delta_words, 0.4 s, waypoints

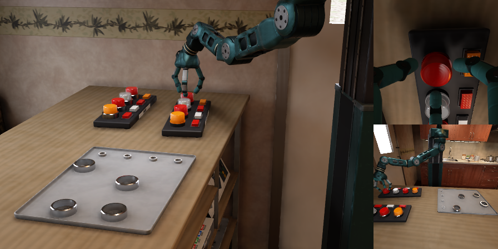R -2 486 1896, -2 100 0, 78 1 -63, 56, tips 0 -36 153, 31 18 152, -32 19 153. Base. Camera 1405, 0 31 95, 100 1 0

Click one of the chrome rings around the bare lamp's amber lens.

R up 8 open 1t500498500i501501500m499500500 B500500500
